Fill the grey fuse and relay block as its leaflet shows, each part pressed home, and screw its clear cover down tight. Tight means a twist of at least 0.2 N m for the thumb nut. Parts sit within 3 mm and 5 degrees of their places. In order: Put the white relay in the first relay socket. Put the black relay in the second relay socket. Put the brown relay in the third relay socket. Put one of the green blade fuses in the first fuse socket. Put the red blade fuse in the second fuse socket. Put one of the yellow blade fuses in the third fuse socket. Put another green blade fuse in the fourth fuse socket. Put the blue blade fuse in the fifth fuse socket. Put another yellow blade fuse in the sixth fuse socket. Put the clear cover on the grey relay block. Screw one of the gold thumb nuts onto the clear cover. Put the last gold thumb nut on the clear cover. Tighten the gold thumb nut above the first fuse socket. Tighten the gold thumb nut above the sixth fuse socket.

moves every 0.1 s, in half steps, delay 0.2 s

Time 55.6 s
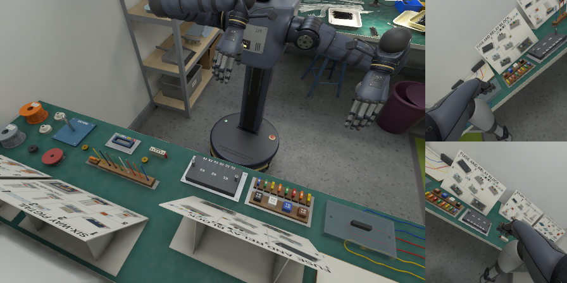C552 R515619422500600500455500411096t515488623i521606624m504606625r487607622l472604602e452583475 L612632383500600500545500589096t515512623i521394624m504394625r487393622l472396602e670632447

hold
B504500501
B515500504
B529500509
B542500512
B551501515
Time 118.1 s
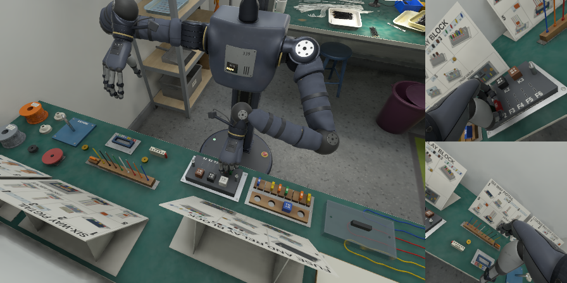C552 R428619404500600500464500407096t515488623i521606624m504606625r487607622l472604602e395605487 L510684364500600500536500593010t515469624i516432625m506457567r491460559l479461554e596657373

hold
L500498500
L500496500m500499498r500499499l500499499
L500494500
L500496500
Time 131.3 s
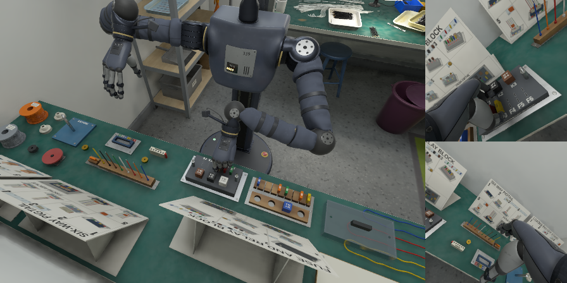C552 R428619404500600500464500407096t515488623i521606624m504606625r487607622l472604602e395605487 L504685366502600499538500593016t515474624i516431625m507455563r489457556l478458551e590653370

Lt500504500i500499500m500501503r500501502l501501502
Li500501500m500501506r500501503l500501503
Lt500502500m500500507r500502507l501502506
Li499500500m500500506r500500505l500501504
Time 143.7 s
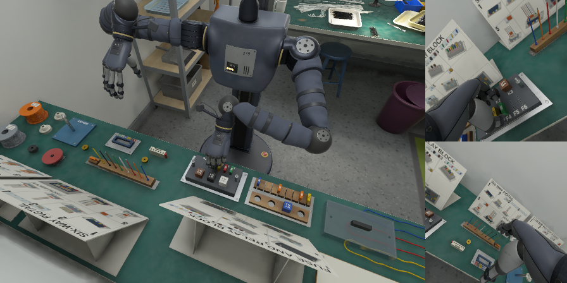C552 R428619404500600500464500407096t515488623i521606624m504606625r487607622l472604602e395605487 L499676367501600499538501592020t515478624i515429625m506457574r490460566l479461560e584645366

L571482474502500501500i500497500
L585496469
L590500466
L590500466500498500500
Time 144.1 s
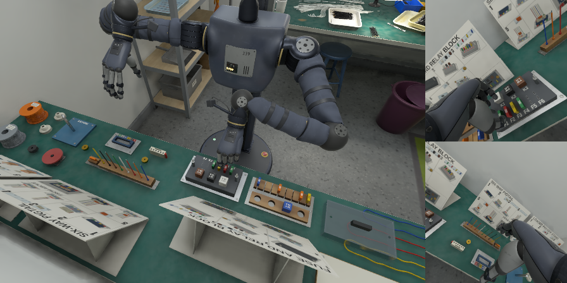C552 R428619404500600500464500407096t515488623i521606624m504606625r487607622l472604602e395605487 L516671361501600499538500592025t515481624i515425625m506457574r490460566l479461560e599641366

L588502466e607478535
L583506469
L576512473502500501500
L553532479
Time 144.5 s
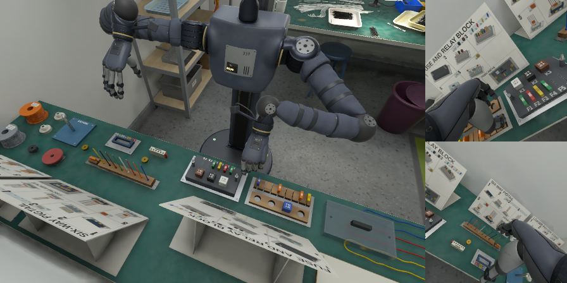C552 R428619404500600500464500407096t515488623i521606624m504606625r487607622l472604602e395605487 L533671354501600499537500593025t515481624i515425625m506457574r490460566l479461560e622638374

L530552487
L514556495
L504548499
L500528500
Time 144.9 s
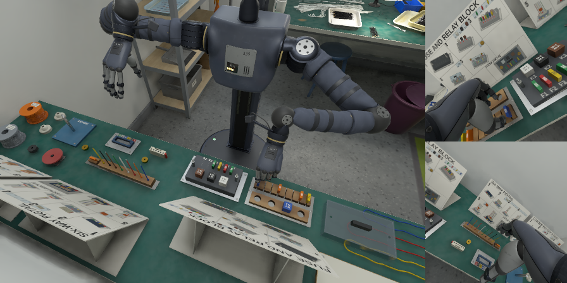C552 R428619404500600500464500407096t515488623i521606624m504606625r487607622l472604602e395605487 L541681352500600501538499593025t515481624i515425625m506457574r490460566l479461560e631639381

L500512500
L500504500
hold
hold
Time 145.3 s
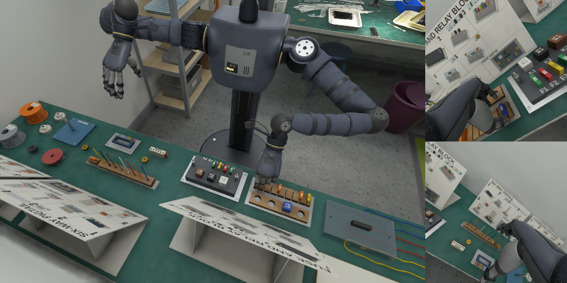C552 R428619404500600500464500407096t515488623i521606624m504606625r487607622l472604602e395605487 L541685351500600500537499593025t515481624i515425625m506457574r490460566l479461560e631640381

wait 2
L499514502
L499526502t500496500i500504500
L499524502t500495500i500505500
L500518500i500505500
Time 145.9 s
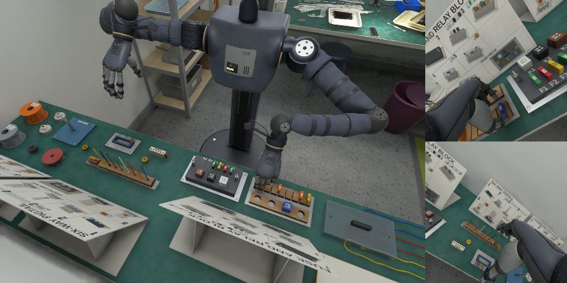C552 R428619404500600500464500407096t515488623i521606624m504606625r487607622l472604602e395605487 L541687352500600500537500593024t515480624i515426625m506457574r490460566l479461560e631641382

L502510501t500496500i500505500
Lt500497500i500505500
Lt500497500i500505500
Lt500497500i500505500
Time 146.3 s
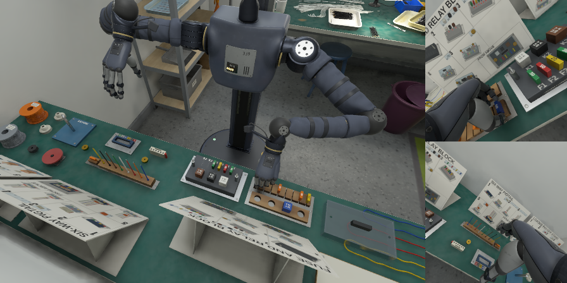C552 R428619404500600500464500407096t515488623i521606624m504606625r487607622l472604602e395605487 L541690352500600500537500593016t515475624i515432625m506457574r490460566l479461560e631642382

Li500504499
Lt501490498i501510497m500500497r500500498l500500498
Lt501484496i502515495r500500497
Lt502483495i503515495m500500497l501500497
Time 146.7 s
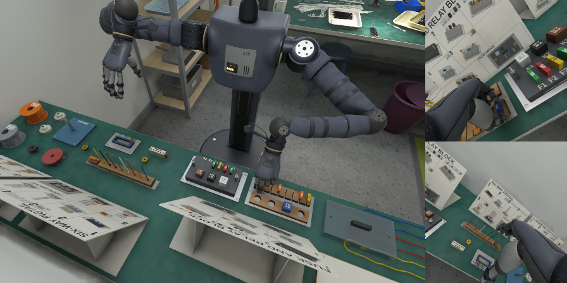C552 R428619404500600500464500407096t515488623i521606624m504606625r487607622l472604602e395605487 L541690352500600500537500593014t515475624i515435625m506457574r490460566l479461559e631642382

L500496500t502482495i503516495m500500497r500500497
L500472500m500500497r500500497l501499498
L500446500m500500497l500500498
L500428500m500500497r500500497l500500498e499468487
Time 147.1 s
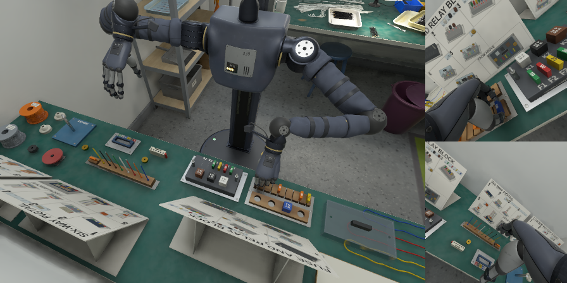C552 R428619404500600500464500407096t515488623i521606624m504606625r487607622l472604602e395605487 L541688352500600500537500593013t515473624i516435625m507457569r490460562l479460556e631642382

L498424501e494466484
L486424505m500500497r500499497l500499498
L468434512500500500500
L440458521
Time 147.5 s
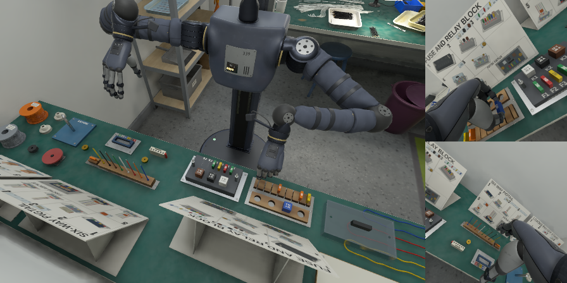C552 R428619404500600500464500407096t515488623i521606624m504606625r487607622l472604602e395605487 L540671352500600500537500593013t515473624i516435625m507456566r490460559l479460554e629635379

L417482531m500499498r500499498l500499498
L405496537
L401498535e387508459
L401500537m500499499r499499499
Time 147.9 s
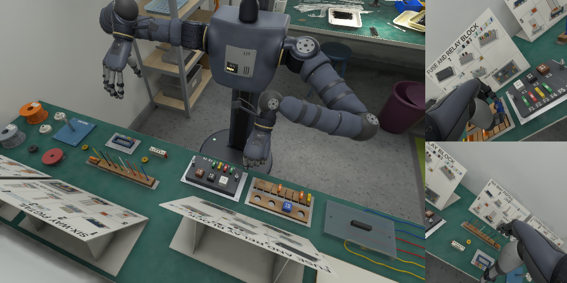C552 R428619404500600500464500407096t515488623i521606624m504606625r487607622l472604602e395605487 L523666358500600500537500593013t515473624i516435625m507456563r490459557l478459552e610638369

L403500538
L407504537
L417512531
L440534523
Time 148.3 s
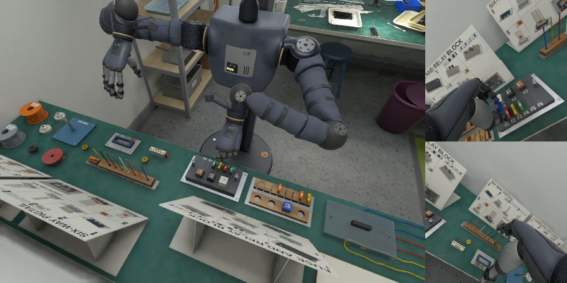C552 R428619404500600500464500407096t515488623i521606624m504606625r487607622l472604602e395605487 L502666366501600500537500593014t515473624i516435625m507455563r490458556l478458551e585639364

L465556515e471524509
L484560506
L496552501
L500532500
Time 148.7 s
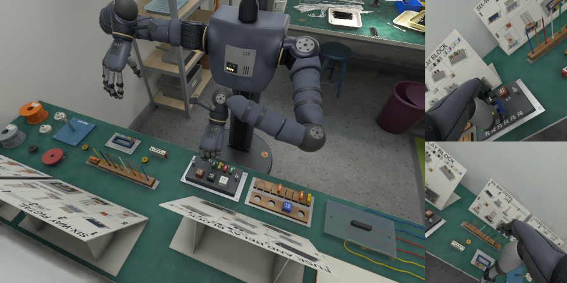C552 R428619404500600500464500407096t515488623i521606624m504606625r487607622l472604602e395605487 L493676370501600500537500593014t515473624i516435625m507455563r489458556l478458551e576644365

L502514501
hold
hold
L500500500
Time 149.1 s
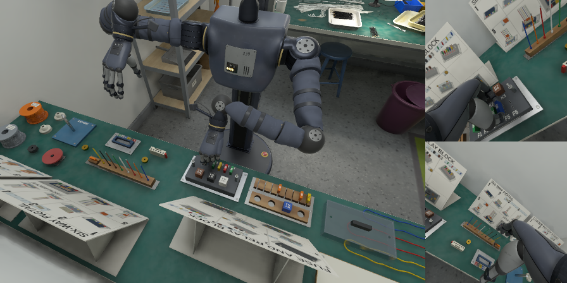C552 R428619404500600500464500407096t515488623i521606624m504606625r487607622l472604602e395605487 L493681370500600500537500593014t515473624i516435625m507455563r489458556l478458551e577646366

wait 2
L500502500502498499500
L502506499
L502508499500498500500
L501510498
L500510500
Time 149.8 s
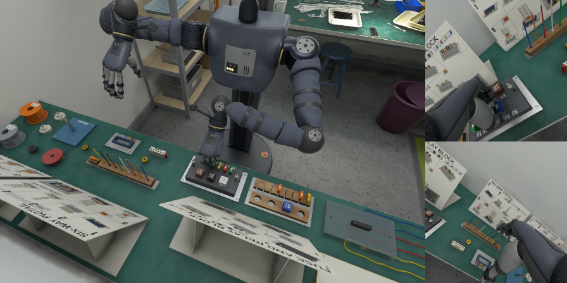C552 R428619404500600500464500407096t515488623i521606624m504606625r487607622l472604602e395605487 L493682370501600501536499593014t515473624i516435625m507455563r489458556l478458551e577647366

L500510500
hold
hold
hold
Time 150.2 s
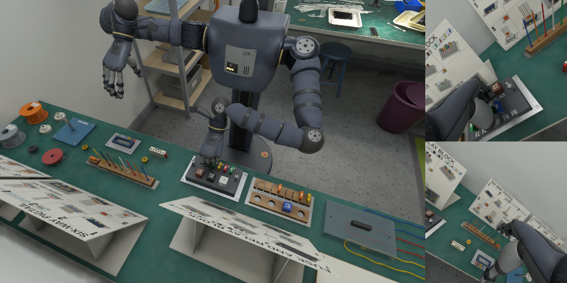C552 R428618404500600500464500407096t515488623i521606624m504606625r487607622l472604602e395605487 L493683370500600501536499593013t515473624i516435625m507455563r489458556l478458551e577648367

L502506501t504473490i504526490m500500501r500499500
Lt505462483i506536483
L502508501t505462483i506537482
L500510500i504537481
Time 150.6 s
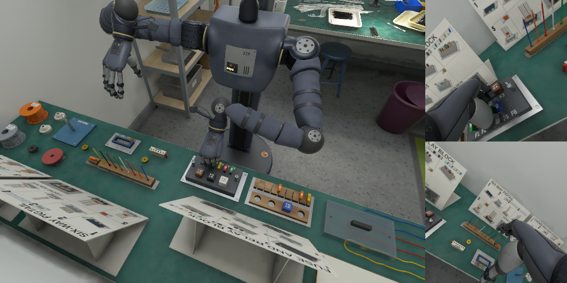C552 R428619404500600500464500407096t515488623i521606624m504606625r487607622l472604602e395605487 L493683370500600501536499593012t516472624i518435625m507455563r490457556l478458551e577648367

L501514498501500498500m500500499
L502514499
L502516499
L502520499
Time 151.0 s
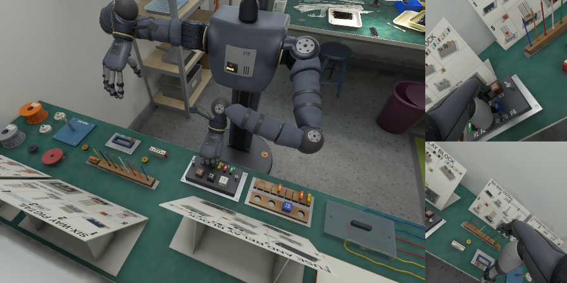C552 R428618405500600500464500407096t515488623i521606624m504606625r487607622l472604602e395605487 L493684370501600501536499593012t515472624i516435625m507455563r490457556l478458551e577648367

L502522499
L502524499
L501524498
L502522499
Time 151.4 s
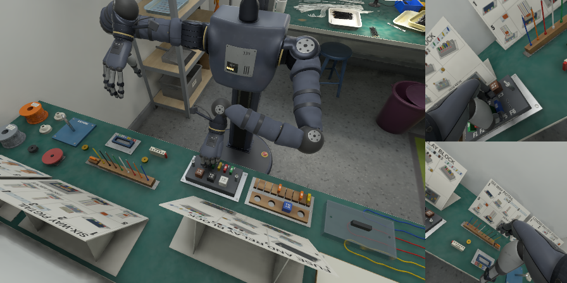C552 R428618405500600500464500407096t515488623i521606624m504606625r487607622l472604602e395605487 L493685370500600500536499593012t515472624i516435625m507455563r490457556l478458551e578649367

hold
hold
L500508500
L502498501
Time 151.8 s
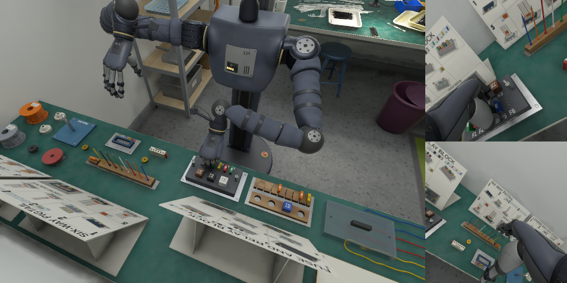C552 R428618405500600500464500407096t515488623i521606624m504606625r487607622l472604602e395605487 L493685370500600500536500593012t515472624i516435625m507455562r490457556l478458551e578649367

L500498500
Lt503471489i505529488
Lt501489497i501510497
L502500501t500501500i501499500
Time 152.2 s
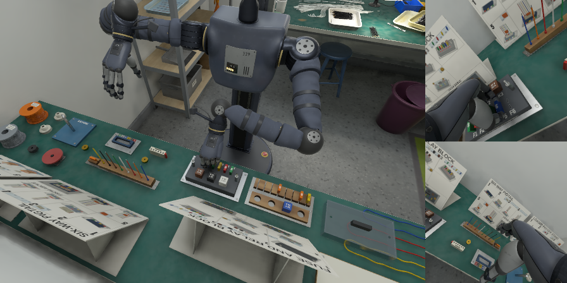C552 R428619404500600500464500407096t515488623i521606624m504606625r487607622l472604602e395605487 L493685370501600501536499593013t515473624i515435625m507455562r490457556l478458551e577649367

Lt500502500i501498500
Lt501503500i501497500
Lt500503500i500497500
L500500500t500503500i500497500
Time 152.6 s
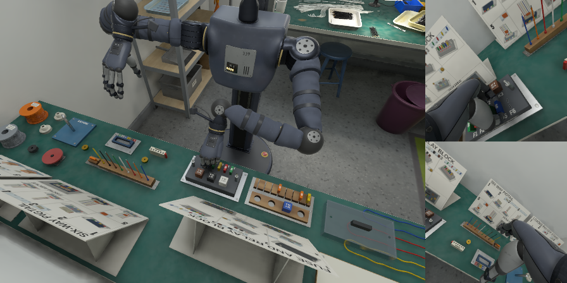C552 R428618404500600500464500407096t515488623i521606624m504606625r487607622l472604602e395605487 L493685370501600501536499593017t515475624i516432625m507455562r490457556l478458551e578649367

Lt500503500i500499500m500501502r500501502l500501501
Lt500501500i500499500m500502507
Li499499500m500502507r500502506l501502505
Lm500501507r500501504l501501504
